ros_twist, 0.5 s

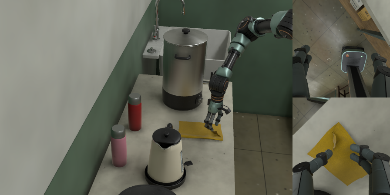R 232 -455 66, 2 0 -100, 98 19 2, 37, tips 0 -28 145, 12 27 146, -12 27 146. L 544 237 161, 0 0 -100, 0 -100 0, 126, tips 0 75 145, 12 -74 147, -12 -74 147. Camera 1381 611 1161, -49 -70 -52, -82 57 0

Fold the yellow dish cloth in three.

right_twist: {linear: {x: 0.036, y: -0.106, z: 0.011}, angular: {x: 0.00, y: 0.01, z: -1.04}}
right_gripper: {position: 0.037}
right_thumb: {thumb_x: 0.000, thumb_y: 0.000, thumb_z: 0.000}
right_index: {index_x: 0.000, index_y: 0.000, index_z: 0.000}
right_middle: {middle_x: 0.000, middle_y: 0.000, middle_z: 0.000}
left_twist: {linear: {x: 0.000, y: 0.000, z: 0.000}, angular: {x: 0.00, y: 0.00, z: 0.00}}
left_gripper: {position: 0.126}
left_thumb: {thumb_x: 0.000, thumb_y: 0.000, thumb_z: 0.000}
left_index: {index_x: 0.000, index_y: 0.000, index_z: 0.000}
left_middle: {middle_x: 0.000, middle_y: 0.000, middle_z: 0.000}
